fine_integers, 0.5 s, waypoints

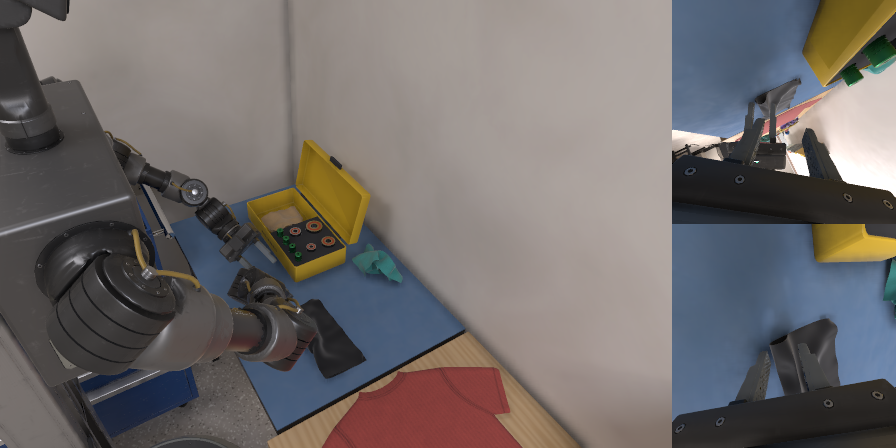R 439 106 25, 50 8 -86, 86 5 50, 37. L 438 228 100, 36 -81 -47, 78 -2 62, 49. Base. Camera 88 -672 1072, 41 64 -65, 85 -52 3
43888,10579,2510,18755,20218,5860,3666,43806,22786,10028,17065,11691,-2270,4941,0,0,0

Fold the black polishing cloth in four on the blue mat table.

44098,10536,2122,18685,20317,5901,2959,43808,22772,10027,17064,11689,-2271,4941,0,1,1
